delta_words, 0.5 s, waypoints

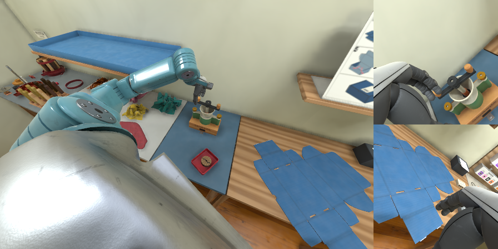R 531 543 -125, 0 100 0, 73 0 68, 96, tips 15 -12 123, 21 106 124, 4 106 125. L 55 366 470, 0 100 1, -42 1 -91, 51, tips 15 -14 124, 24 -80 125, 7 -80 125. Base. Head 47 50. Camera 698, 0 77 64, 100 0 0

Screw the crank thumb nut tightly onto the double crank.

R right 0 L left 6 up 3 near 8 ccw 2t500500500i500500500m500499500 B500500501 E499500
